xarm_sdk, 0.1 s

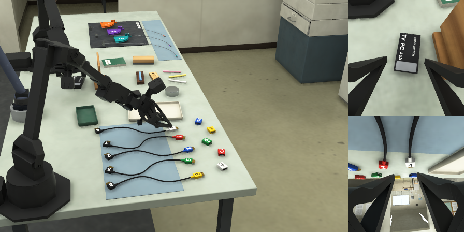R 496 -206 46, 77 11 -62, -15 99 -2, 40. L 179 210 50, 7 61 -79, 99 -14 -2, 66. Camera 245 -1494 827, 18 85 -50, 98 -20 2
right.set_servo_cartesian([496.1, -205.8, 45.7, -178.6, 51.3, -170.1])
right.set_gripper_position(515)
left.set_servo_cartesian([178.7, 209.5, 49.9, -178.5, -37.8, 81.0])
left.set_gripper_position(850)

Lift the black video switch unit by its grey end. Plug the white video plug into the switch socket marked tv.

right.set_servo_cartesian([496.4, -205.4, 45.5, -178.6, 51.4, -170.0])
left.set_servo_cartesian([178.8, 209.6, 49.3, -178.5, -37.7, 81.0])
